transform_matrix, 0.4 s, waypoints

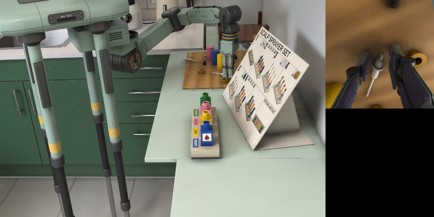R 631 -176 935, 0 0 -100, -79 -61 0, 30. Base. Camera -245 -1577 1585, 33 83 -44, 91 -40 -7
matrix: 0.612 -0.791 0.001 0.631 -0.791 -0.612 0.001 -0.176 0.000 -0.001 -1.000 0.935; gripper: 0.030
base: 0.000 0.000 0.000

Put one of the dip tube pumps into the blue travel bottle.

matrix: 0.612 -0.791 0.001 0.631 -0.791 -0.612 -0.001 -0.176 0.001 0.000 -1.000 0.928
